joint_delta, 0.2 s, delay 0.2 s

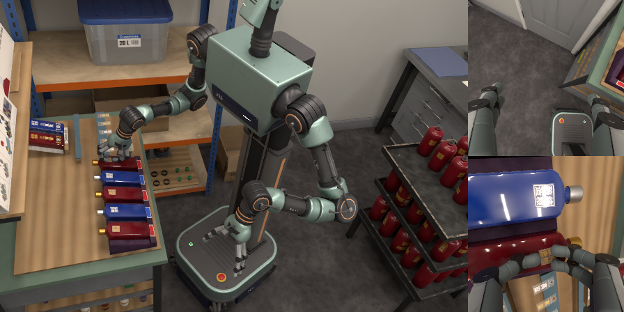R joints -12 14 118 1 -85 36, 430 -331 85, 36 -19 -91, 79 -46 41, 12, tips 0 -15 129, 12 14 130, -12 14 131. L joints -10 41 137 32 -92 119, 421 311 212, 43 0 -90, 0 -100 0, 126, tips 0 75 145, 12 -74 147, -12 -74 147. Torso joints 785. Base. Camera 961 738 1331, -54 -45 -71, -73 67 13

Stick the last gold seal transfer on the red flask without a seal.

R558538457601410506488t500509495i500490496m500491496 L500501500501500501500 B500500500
